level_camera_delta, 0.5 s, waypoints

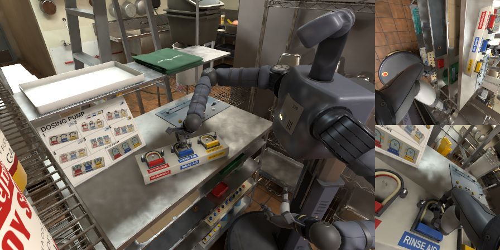R -41 691 849, -1 100 -1, -41 1 91, 2, tips 19 34 107, 19 57 108, 7 45 62, -10 43 56, -22 42 50. L 310 669 513, 8 5 100, 51 -86 0, 96, tips 15 12 123, 21 -106 124, 4 -106 125, -13 -107 122, -28 -104 102. Base. Camera 771, -1 56 83, 100 1 0

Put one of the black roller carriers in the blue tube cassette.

R500501502500500500498t501505498i501495498m500499501r500500500l500500500 L500500500 B500500500
